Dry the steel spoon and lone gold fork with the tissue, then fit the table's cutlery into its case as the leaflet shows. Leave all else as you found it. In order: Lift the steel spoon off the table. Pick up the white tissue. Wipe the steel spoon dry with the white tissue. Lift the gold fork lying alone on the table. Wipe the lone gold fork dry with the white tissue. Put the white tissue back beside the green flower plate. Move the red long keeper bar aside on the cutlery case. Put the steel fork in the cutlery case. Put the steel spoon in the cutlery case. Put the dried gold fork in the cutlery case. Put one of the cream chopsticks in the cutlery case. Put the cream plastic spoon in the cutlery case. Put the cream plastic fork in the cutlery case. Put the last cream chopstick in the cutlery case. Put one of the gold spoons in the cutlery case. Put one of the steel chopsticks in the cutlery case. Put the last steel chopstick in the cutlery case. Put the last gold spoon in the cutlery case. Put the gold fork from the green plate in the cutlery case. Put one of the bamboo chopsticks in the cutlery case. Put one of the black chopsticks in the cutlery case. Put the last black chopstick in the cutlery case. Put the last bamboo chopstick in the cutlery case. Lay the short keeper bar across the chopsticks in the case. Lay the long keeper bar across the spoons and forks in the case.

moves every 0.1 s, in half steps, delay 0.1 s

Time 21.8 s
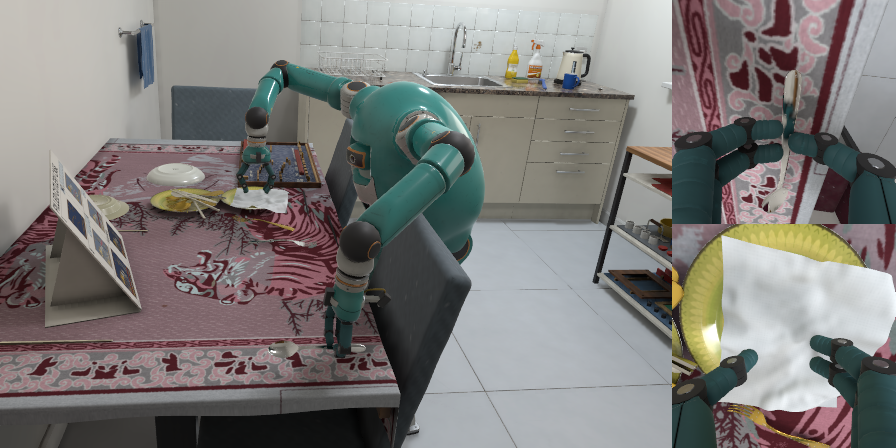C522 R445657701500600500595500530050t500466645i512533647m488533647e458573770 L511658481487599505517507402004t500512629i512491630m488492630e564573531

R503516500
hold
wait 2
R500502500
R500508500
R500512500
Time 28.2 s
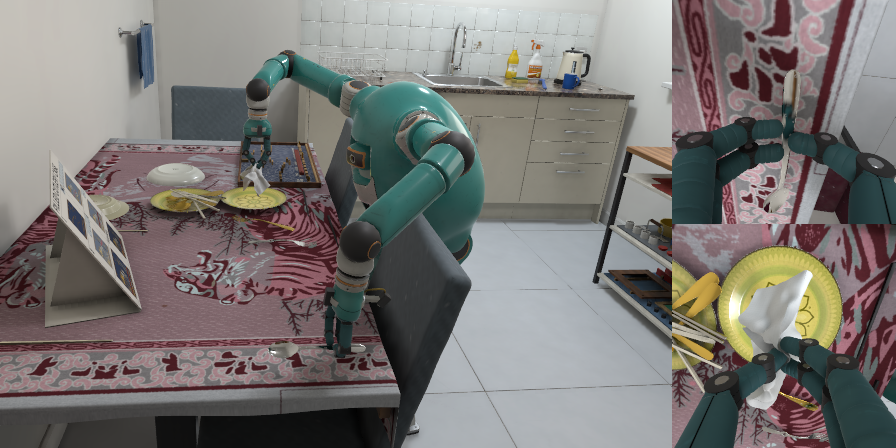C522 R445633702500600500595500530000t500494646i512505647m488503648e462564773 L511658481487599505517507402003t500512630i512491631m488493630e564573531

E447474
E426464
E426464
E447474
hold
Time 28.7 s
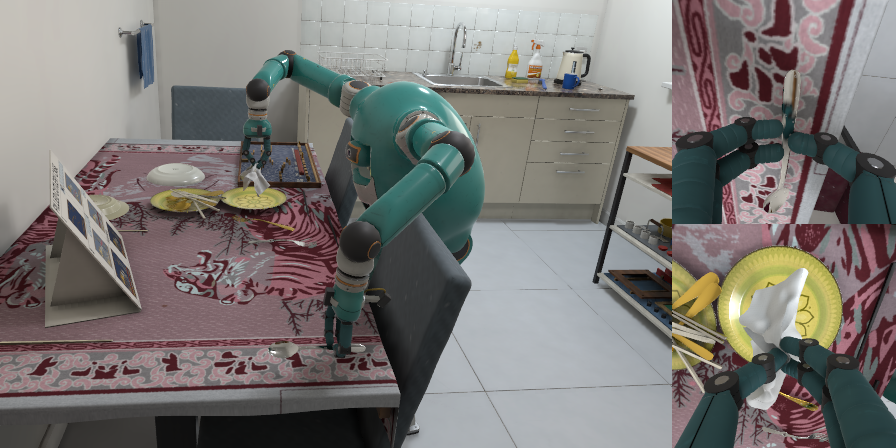C522 R445633702500600500595500530000t500494646i512505647m488503648e462564773 L511658481487599505517507402003t500512630i512491631m488493630e564573531

hold
hold
hold
hold
hold
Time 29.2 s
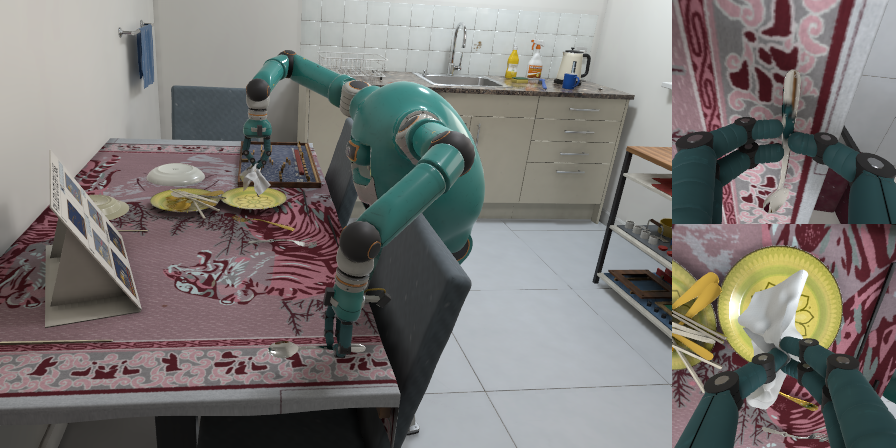C522 R445633702500600500595500530000t500494646i512505647m488503648e462564773 L511658481487599505517507402003t500512630i512491631m488493630e564573531

hold
hold
hold
Li500502499m500501500
R497496501498498499500 L499496504502502501500
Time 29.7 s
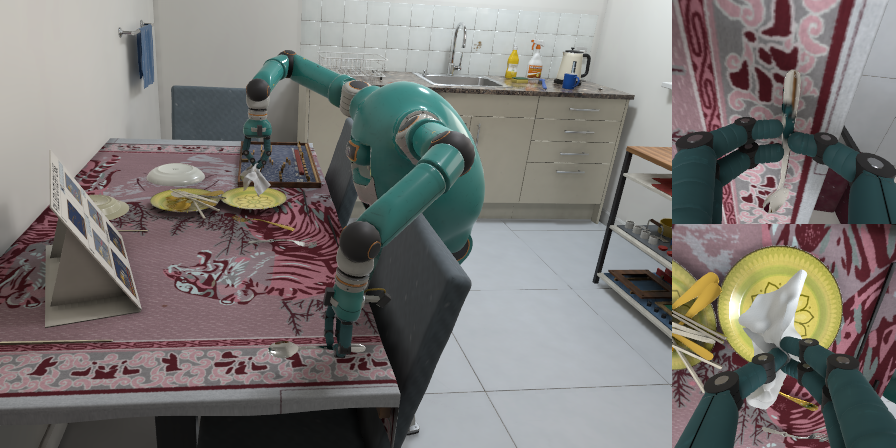C522 R445633702500600500595500530000t500494646i512505647m488503648e462564773 L511658481487599505517507402003t500512630i512491631m488493630e564573531

R489482501489490494500 L491488516505510504500
R480464502478476489500 L480474536510522509500
R470442503464460482500m500477487 L466456565516540516500
R462422500452448480500 L453440586522554522500
R457412497442446485500 L448434597526560525500
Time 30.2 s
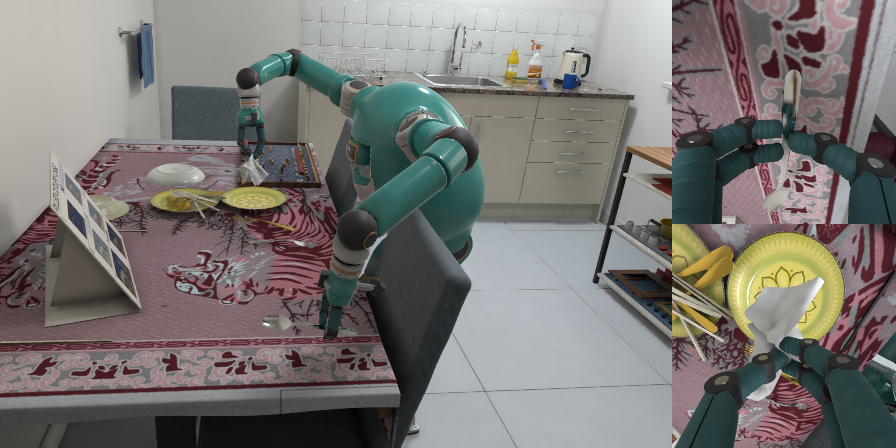C522 R440621701515596477584501555000t500494646i512505647m488503647e468563779 L504649495480596521489519402003t500512630i512491630m488493630e566569532

R457412490434446489500 L445434600527562528500
R457416482431448492500 L444434602524560535500
R461420473430450496500 L443436605522556543500
R465422466427454499500 L445438604521550547500
R469424459423458503500e461526464 L445440604521550551500
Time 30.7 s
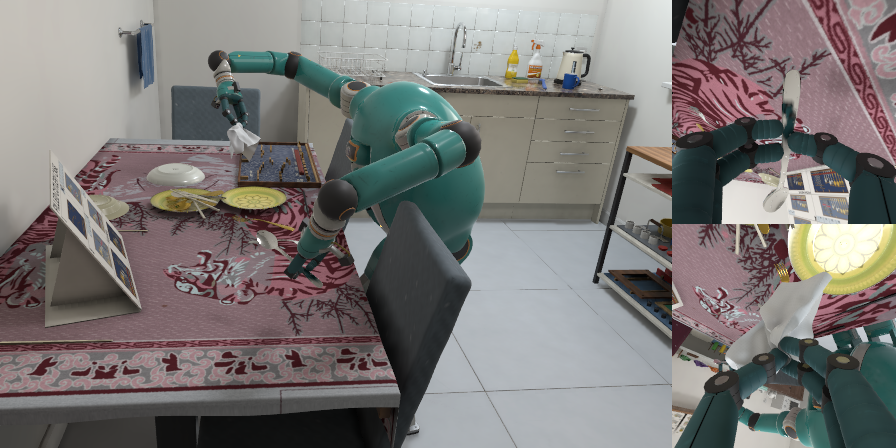C522 R430597694541565436552541575000t500495645i512505647m488503647e465567777 L489631523470580552434522428003t500512630i512491630m488493630e567567532

R472426451422466508500t500526484 L445440606521550551500
R475424441419474511500 L442442607521548551500
R476426431417476511500 L443442605521548551500
R478428426419480511500 L443442605520546555500
R480436424420490514500 L442442607518534561500e473510498
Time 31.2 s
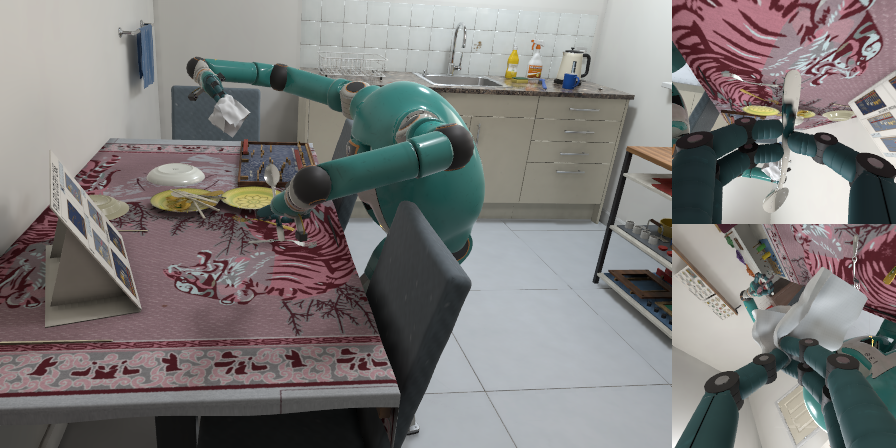C522 R423575678556514418530589536000t500496645i512505648m488503648e454578764 L473614552468552579406492467003t500512630i512491630m488493630e561570531

R487444431424500513500 L444444608517522564500
R492456441436504511500e479546460 L446442609518516569500
R492468453451504507500e485534463 L444444608518516569500
R494478467467502504500 L442446607516516568500
R496486480480502502500 L442446607516514568500
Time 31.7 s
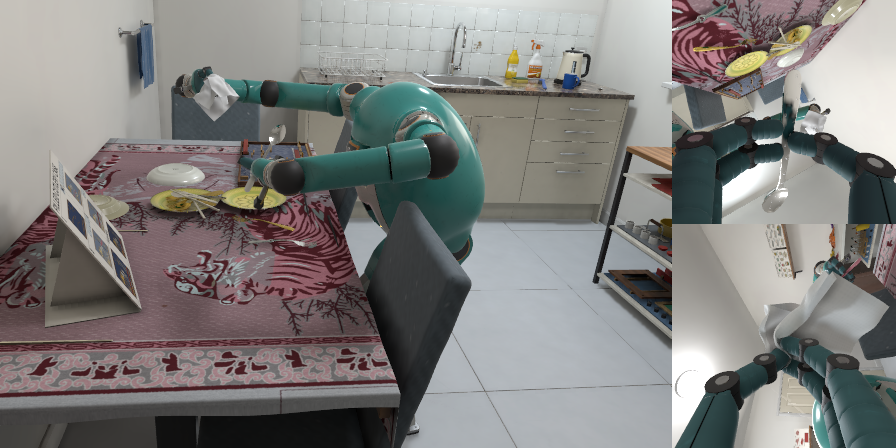C522 R420563664556476421521597486000t500496645i512505648m488503648e448589753 L458598582463517591422441479003t500512630i512491630m488493630e553576531

L441446609518514569500e429556506
L441446611518510569500
L441448611516500568500
L443452610518490569500
L447456605519486565500
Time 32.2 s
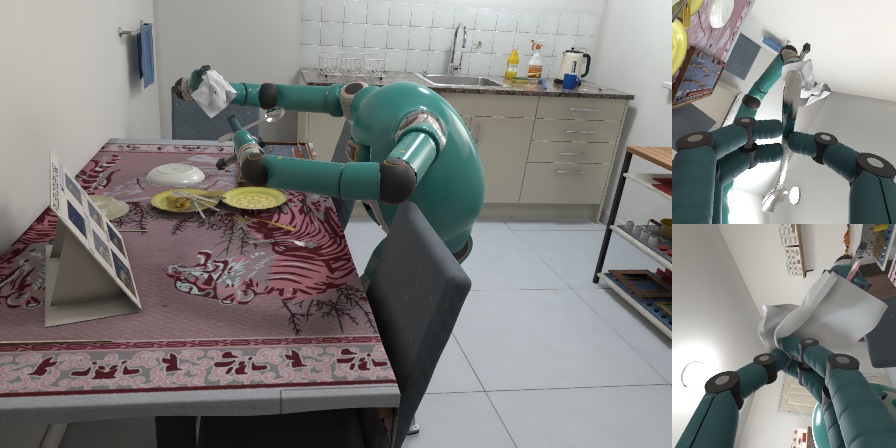C522 R420562663556474421521596482000t500496645i512505648m488503648e448590752 L442583612468481593471409471003t500512630i512491630m488492630e532594535

L453462594518486556500i500502500m500503499e422582553
L460468578512488546500
R504502495 L470476560509490537500
R511508478 L479486539507494523500
R520514458 L487492521505496512500
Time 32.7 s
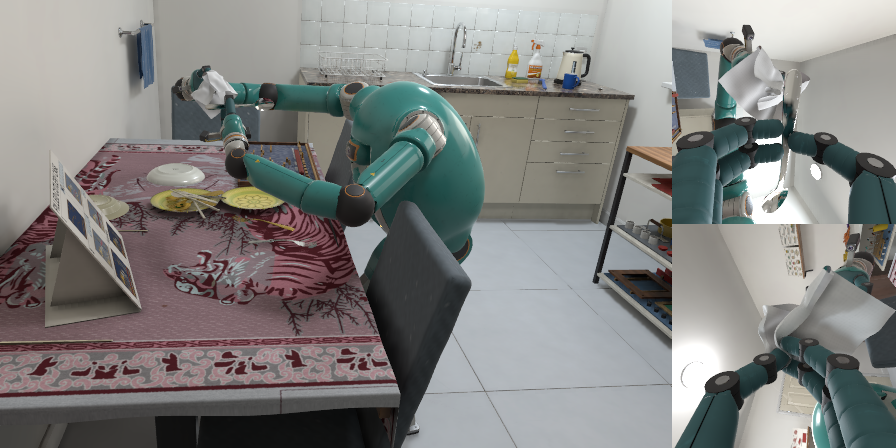C522 R421562662556474421521596482000t500496645i512505648m488503648e448590752 L433575630472460587509408461003t500512630i512491631m488493630e517609547

R532524433 L495496509503498505500
R539530418 L499500502
R538524422
R529510438
R519500460 Li500503498
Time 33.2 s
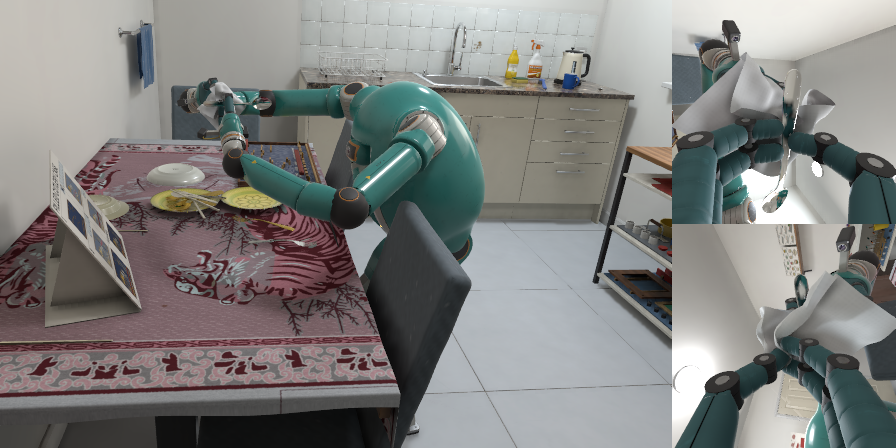C522 R430568643556473421521596482000t500496645i512505648m488503648e446595745 L432575632472458586513409460003t500512630i512491631m488493630e515612550

R512496476e495494490
Re497492497
hold
hold
R500500500
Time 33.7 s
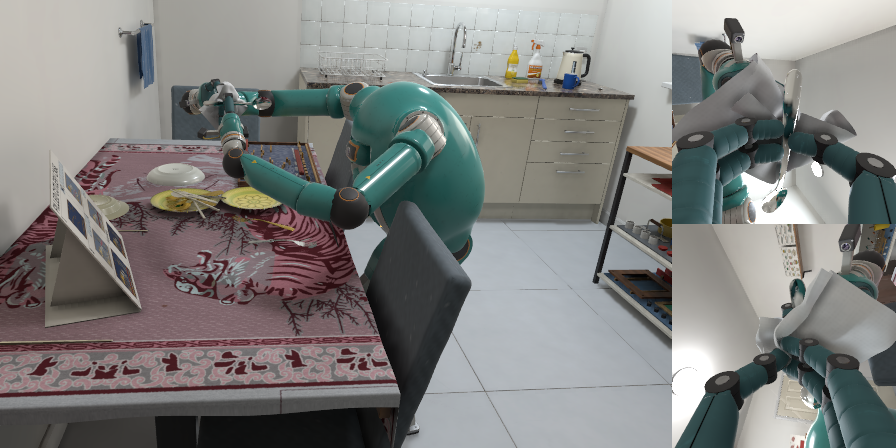C522 R431568640556474421521596483000t500496645i512505648m488503648e446594743 L432574632472458586513409460003t500512630i512492630m488493630e515612550

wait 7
R501500498499500502500
R501502496
R502504492499498502500
R502506492
R504504493
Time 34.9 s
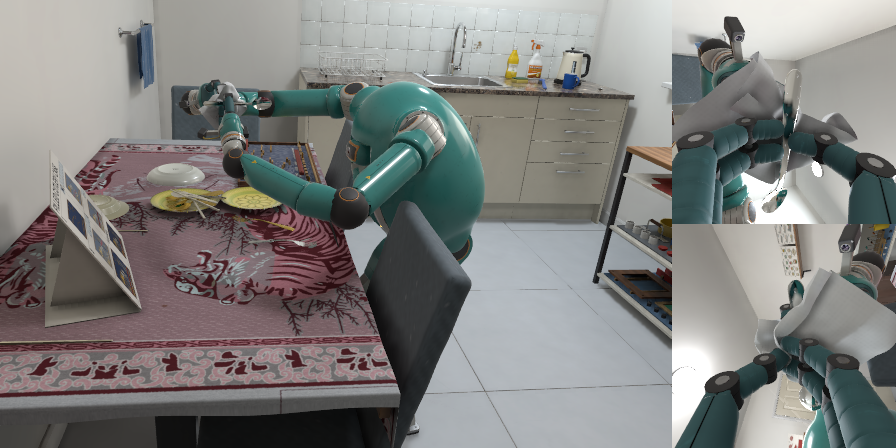C522 R431568639556474422520596482000t500496645i512505648m488503648e445594743 L432575632472458586513409460003t500512630i512492630m488493630e515612550

R504504493
R505504491
R505504491
R504504493
R502504492
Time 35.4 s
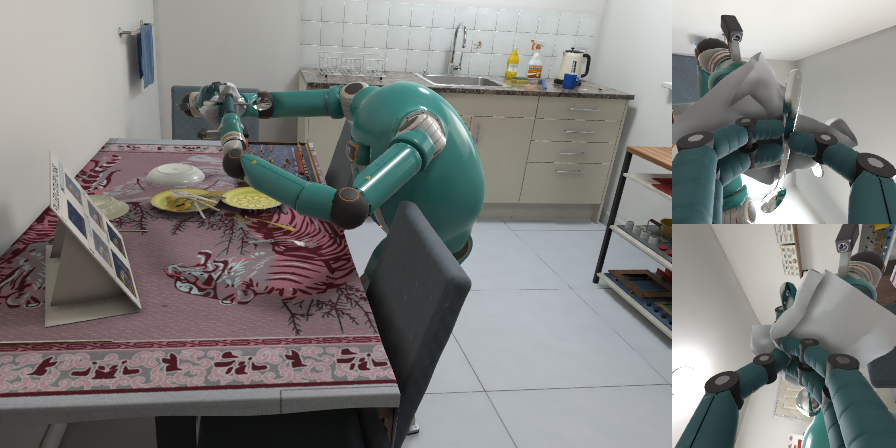C522 R433569637556474422520596482000t500496645i512505648m488503648e445595741 L432575632472458586513409460003t500512630i512492630m488493630e515612549

R500500500
hold
hold
hold
R500500500
hold
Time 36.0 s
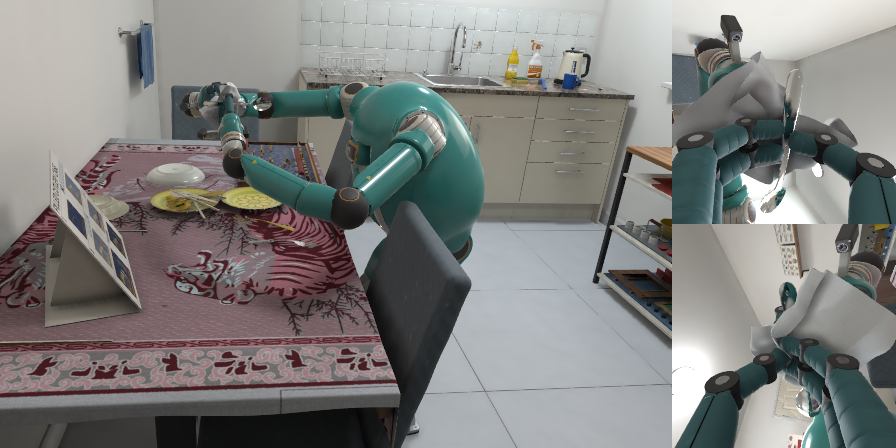C522 R432569637557474422520596482000t500496645i512505648m488503648e445595741 L432575632472458586513409460003t500512630i512492630m488493630e515612549

hold
R508496513501492496500
R522494524502482492500
R539498527504472489500
R552502521506466487500
R546506507506474489500
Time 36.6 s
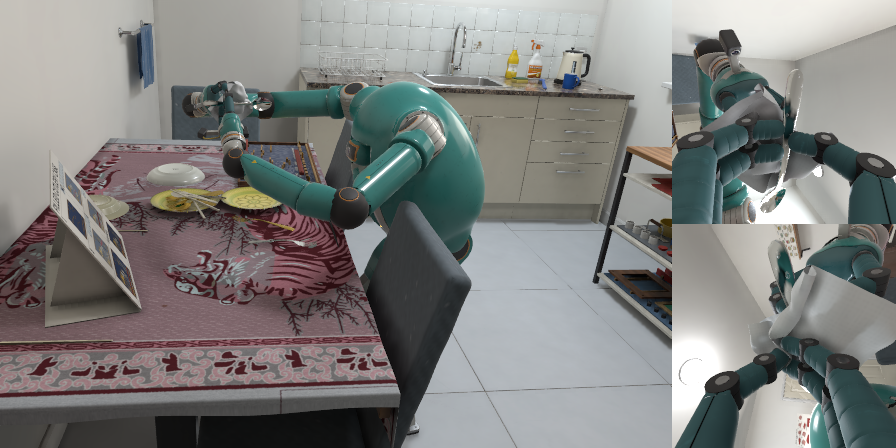C522 R440569642568472432530595490000t500496645i512505648m488503648e445596741 L432575632472458586513409460003t500512630i512492630m488493630e515612550

R532508493504488495500
R510508489498510506500
R490504486493530515500
R473502487491536514500
R461498483492532512500e503496516
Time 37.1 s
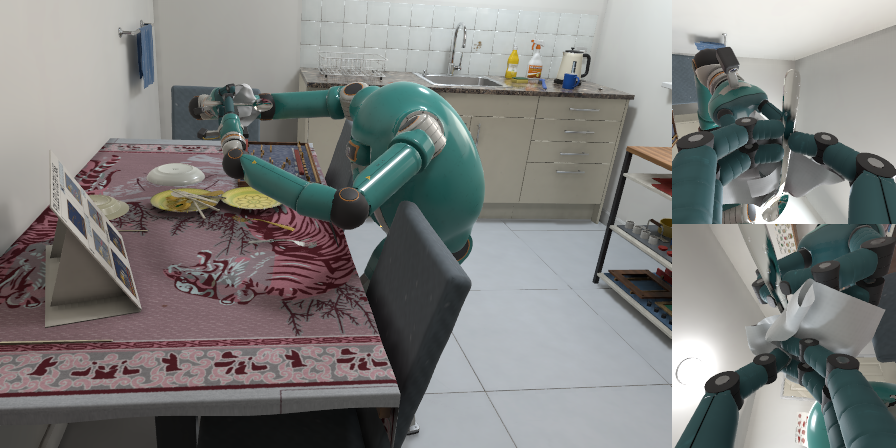C522 R441570640561473425523596484000t500496645i512505648m488503648e447597745 L432575632472458586513409460003t500512630i512492630m488493630e515612549

R454498481
R450496480
R449498477
R447498476503496499500
R449496477503492497500
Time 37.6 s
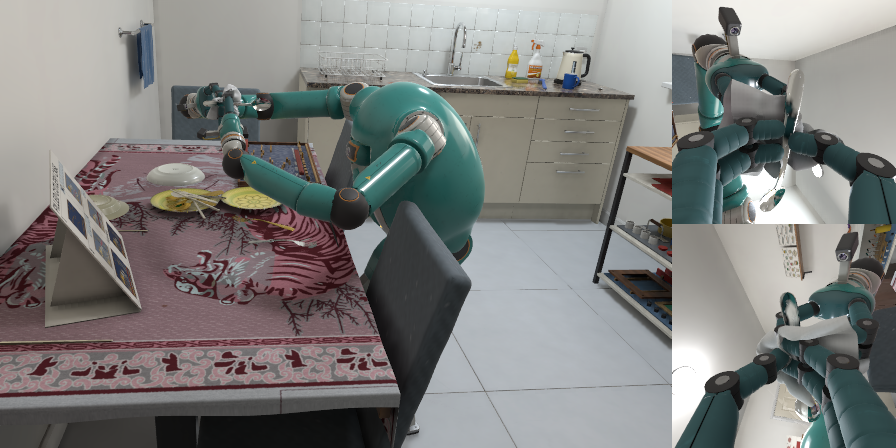C522 R428569635557474422520596482000t500496645i512505648m488503648e444595736 L432575631472458586513409460003t500512630i512493630m488493630e515612549

R454498479502492494500
R478498489501496498500
R506498500500502500500
R530498512499506502500
R544502519499506504500
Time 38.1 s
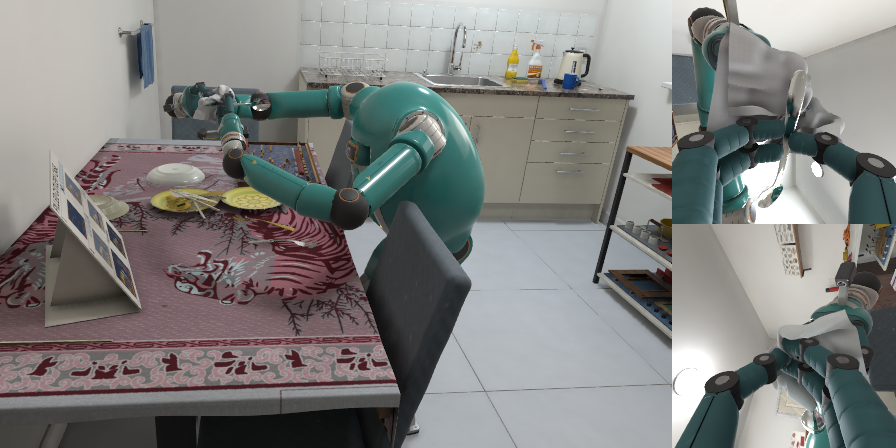C522 R424569633558473423521596483000t500496645i512505648m488503648e443594728 L432575632472458586513409460003t500512630i512493630m488493630e515612549

R553502519
R553504517497502501500e513506557
R553504517
R553504517501496498500
R549502516505478491500
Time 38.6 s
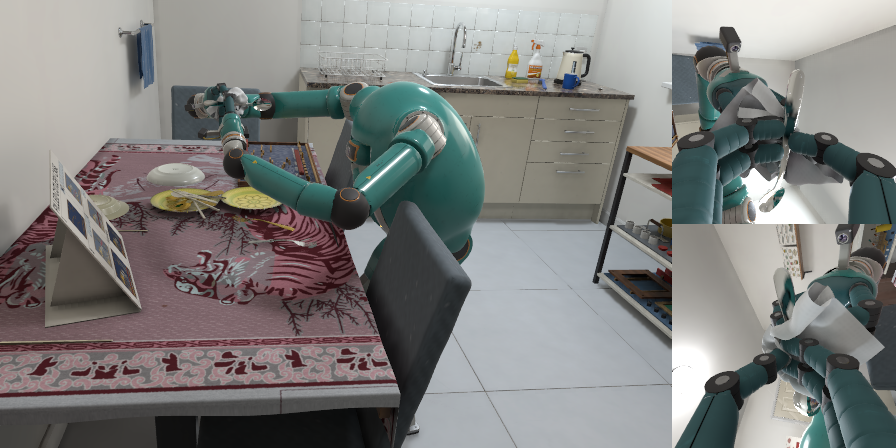C522 R438570639556473422520596481000t500496645i512505648m488503648e447597746 L432575631472458586513409460003t500512630i512493630m488493630e515612549

R542502514509460484500
R532502510510452482500
R527500513509460484500
R530498518501494498500
R534496524492530512500e523498583
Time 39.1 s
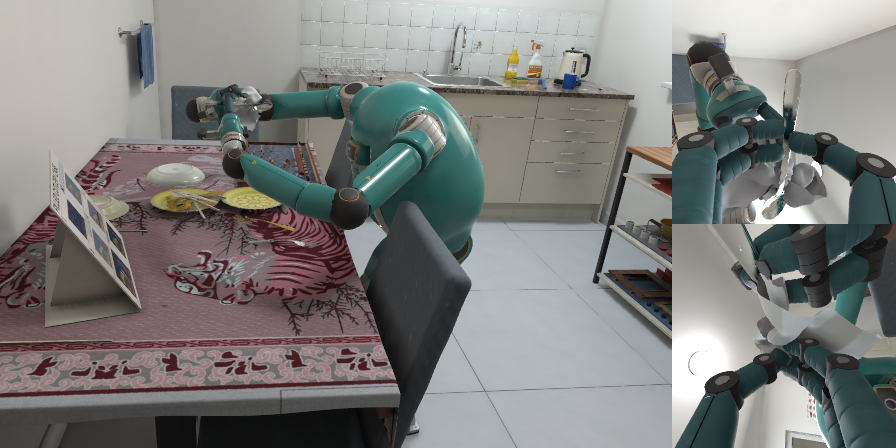C522 R447570642573471439534594496000t500496645i512506648m488503648e445597740 L432575631472458586513409459003t500512630i512492630m488493630e515612549

R538498527489552522500e539496614
R541498524488556525500e548498612
R542502520490542518500e544502586
R539502517494524511500
R518500508
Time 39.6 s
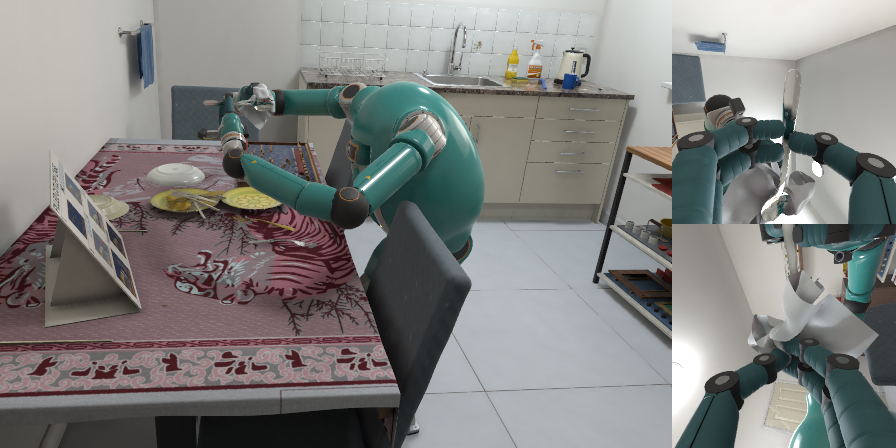C522 R458571648547474416512597477000t500496645i512505648m488503648e456597767 L432575632472458586513409460003t500512630i512492630m488493630e515612550

R493500496500498500500
R471498484502482492500
R459500478507464485500
R459502476511448478500
R466502476514442475500
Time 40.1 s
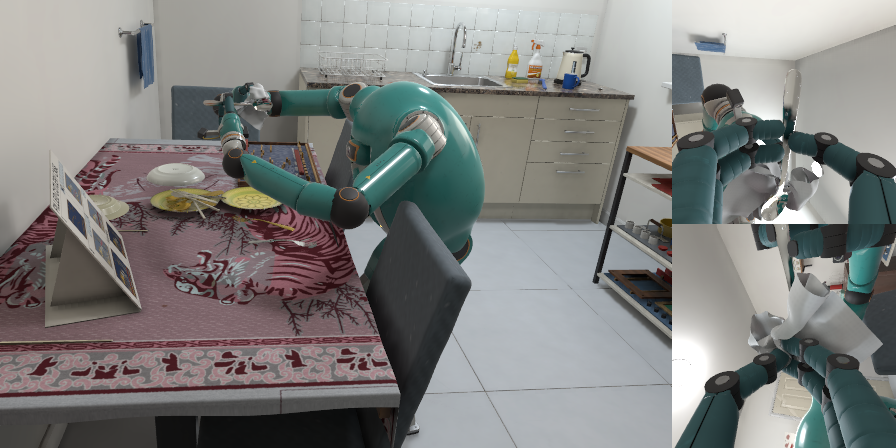C522 R451570645563472427525596485000t500496645i512505648m488503648e449597754 L432575632472458586513409460003t500512630i512492630m488493630e515612550

R468502477512458483500
R469502477
R470500482496518507500
R470500484490544518500
R464498486490544518500e510496541
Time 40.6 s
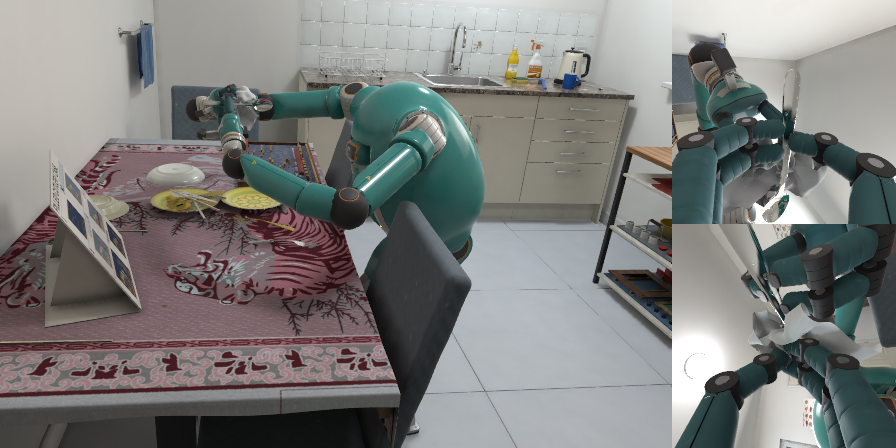C522 R444570640567472432529595490000t500496645i512506648m488503648e445597741 L432575631472458586513409460003t500512630i512492630m488493630e515612550

R463498486494530513500
R474498489496516505500
R489500494
hold
R501500498
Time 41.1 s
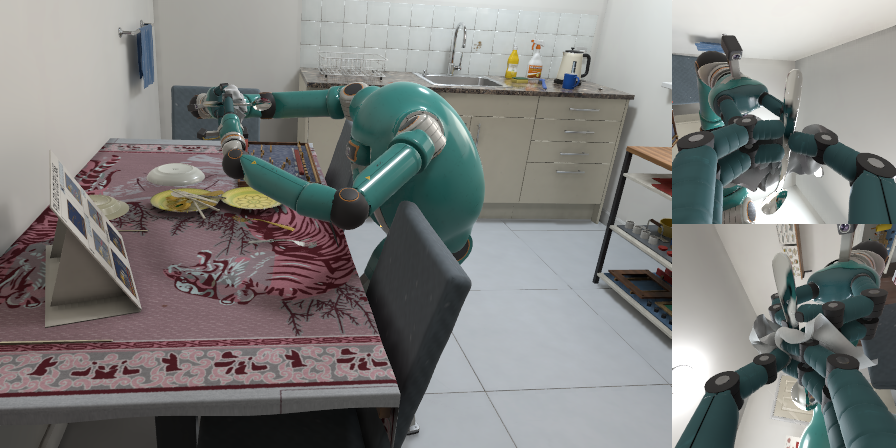C522 R437570638555473421519596481000t500496645i512505648m488503648e447596746 L432575631472458586513409460003t500512630i512492630m488493630e515612549

hold
R491500495
R471500486
R456498481503498499500
R447498476503496499500
R449498477501494498500
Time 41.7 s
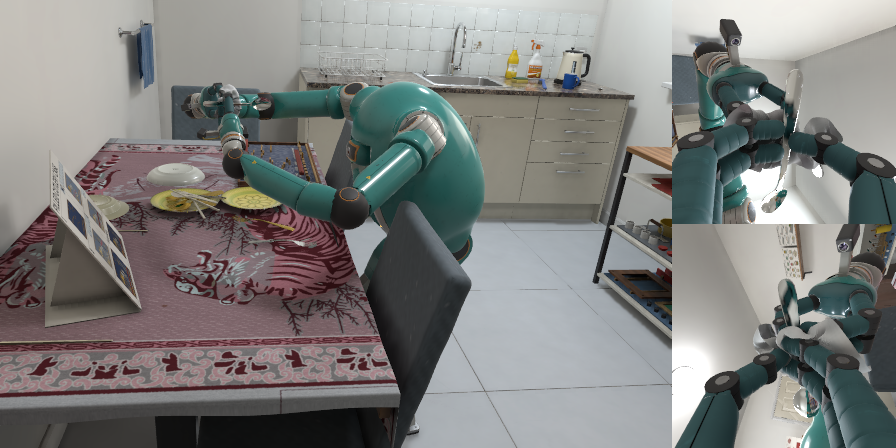C522 R432570636556473421519596481000t500496645i512505648m488503648e445596741 L432575631472458586513409460003t500512630i512492630m488493630e515612549

R449498477501490496500
R466498483
R497500495500500500500
R527502509499504502500
R543502518499506502500
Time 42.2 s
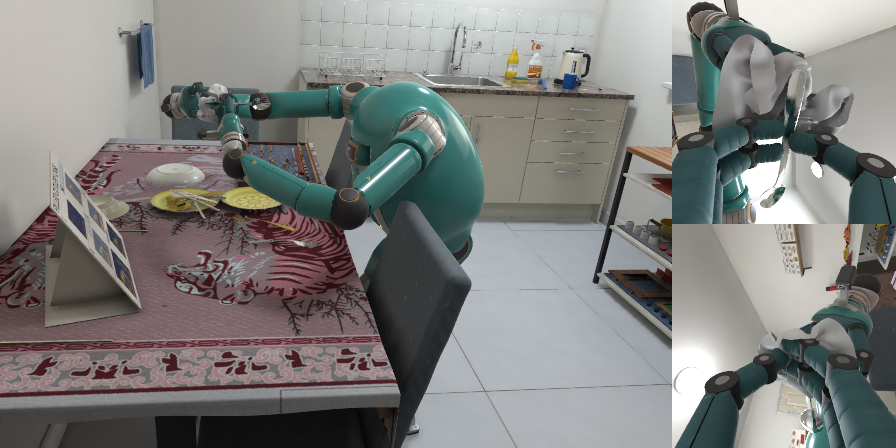C522 R422569632559473424521596483000t500496645i512505648m488503648e443594727 L432575631472458586513409459003t500512630i512493630m488493630e515612549

R550500520499506502500t500523486i500478488m500478488e509506568
R553502519499504502500t500518490i500483491m500482491e513504565
R553502517t500512494i500487494m500487494e512506552
R553504517500496500500t500515493i500485493m500485493e512508542
R552504515502484494500t500517491i500483492m500483492e505502516
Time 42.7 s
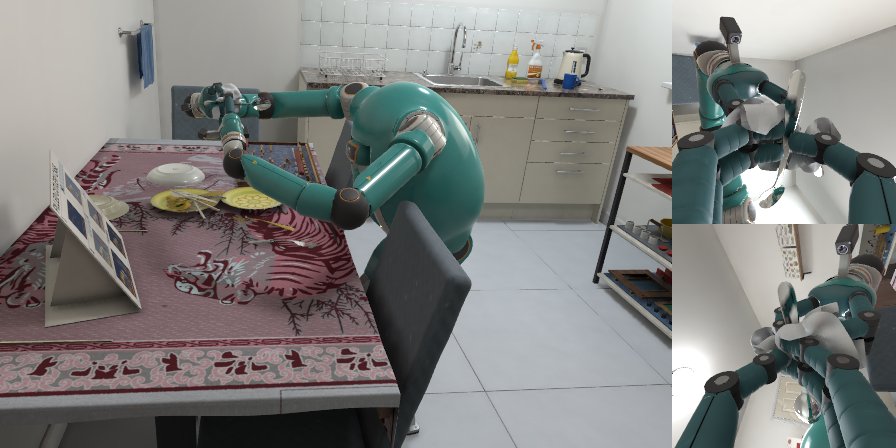C522 R434570637555474421519596481000t500496645i512505648m488503648e446596744 L433575632472458586513409460003t500512630i512493630m488493630e515612549

R546504513507464485500t500520489i500481490m500481490
R538502512510454482500t500522487i500479489m500479489
R532502512509456484500t500524485i500477487m500478487
R530498516504478493500t500525485m500477487
R533496521496516507500
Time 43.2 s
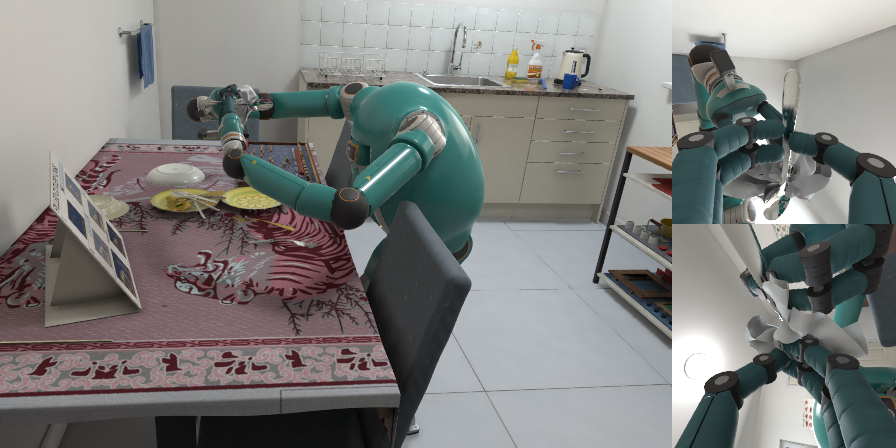C522 R446571642572471437533594494000t500496645i512506648m488503648e445596741 L432575632472458586513409459003t500512630i512492630m488493630e515612549

R536496524489546520500
R538498525486558523500e546498618
R541500522489550520500
R544502520494530513500
R531500514496512507500
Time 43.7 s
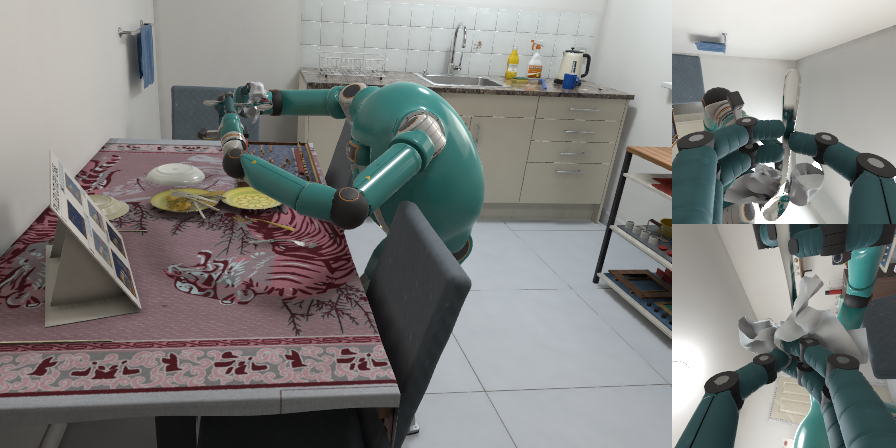C522 R456571648549474417514597478000t500496645i512506648m488503648e456596767 L432575632472458586513409460003t500512630i512492630m488493630e515612549

R500500500
R475500488501490496500
R461498479506470487500
R457500476511452478500t500525484
R460502474515438473500
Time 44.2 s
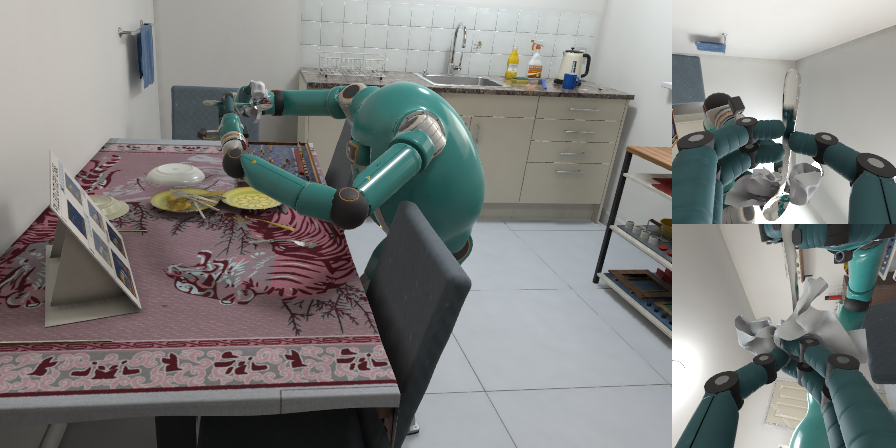C522 R454570647554473420517596479000t500496645i512506648m488503648e453597761 L432575632472458586513409460003t500513630i512492630m488493630e515612549

R478504482512456483500
R508500502498510506500
R531496521489550522500e537494600
R539498527486558523500e550496613
R541500522490544518500
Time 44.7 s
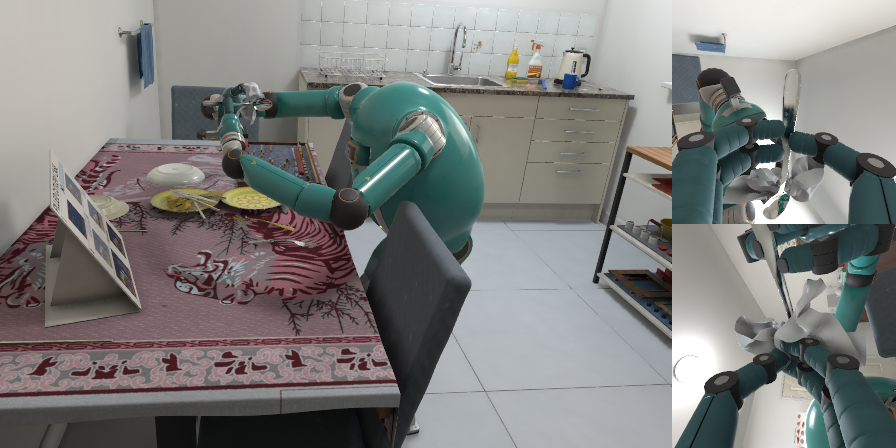C522 R453570646557473422520596482000t500496645i512506648m488503648e453596761 L432574632472458586513409460003t500513630i512492630m488493630e515611550

R544504520495522509500
R546500526499508504500
R545498531
R536492539
R520484549
